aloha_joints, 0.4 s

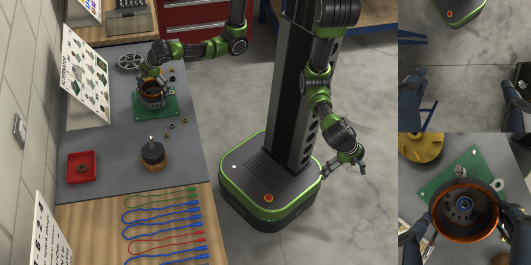R joints 11 -2 112 -29 -83 -134, 466 -348 97, -1 1 -100, -49 87 2, 116, tips 0 -66 146, 12 67 147, -12 67 147. L joints 52 -14 124 -42 -106 -101, 199 480 101, 0 0 -100, -81 59 0, 126, tips 0 75 145, 12 -74 147, -12 -74 147. Torso joints 676. Base. Camera 1175 893 1439, -40 -52 -76, -77 63 -3
[0.899, -0.250, 2.163, -0.730, -1.857, -1.764, 1.00, 0.000, 0.075, 0.145, 0.012, -0.074, 0.147, -0.012, -0.074, 0.147, 0.193, -0.039, 1.956, -0.505, -1.448, -2.336, 0.92, 0.000, -0.066, 0.146, 0.012, 0.067, 0.147, -0.012, 0.067, 0.147, 0.676, 0.000, 0.000, 0.000]

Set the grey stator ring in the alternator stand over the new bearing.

[0.898, -0.250, 2.162, -0.731, -1.857, -1.763, 1.00, 0.000, 0.075, 0.145, 0.012, -0.074, 0.147, -0.012, -0.074, 0.147, 0.191, -0.043, 1.947, -0.506, -1.436, -2.327, 0.91, 0.000, -0.066, 0.146, 0.012, 0.068, 0.147, -0.012, 0.068, 0.147, 0.676, 0.000, 0.000, 0.000]
